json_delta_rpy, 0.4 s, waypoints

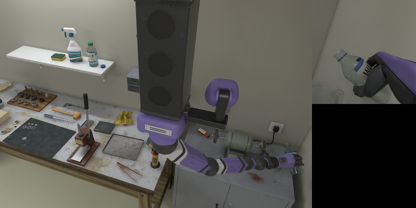R 665 458 214, 60 59 -54, 70 -6 71, 56, tips 17 10 123, 21 82 123, 4 80 123, -13 81 119, -28 92 103. Base. Camera 205 -691 1347, -26 74 -61, 94 34 0

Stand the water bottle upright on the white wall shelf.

{"arm": {"position": {"x": -30.0, "y": -83.3, "z": 61.6}, "rotation": {"roll": 22.3, "pitch": 10.4, "yaw": 8.0}, "grip": 0.45, "thumb": {"thumb_x": -0.6, "thumb_y": 27.9, "thumb_z": -6.0}, "index": {"index_x": 0.0, "index_y": -13.5, "index_z": -0.4}, "middle": {"middle_x": -0.5, "middle_y": -9.2, "middle_z": -1.4}, "ring": {"ring_x": 0.4, "ring_y": -2.6, "ring_z": -0.5}, "little": {"little_x": 0.1, "little_y": -0.4, "little_z": 0.2}}}
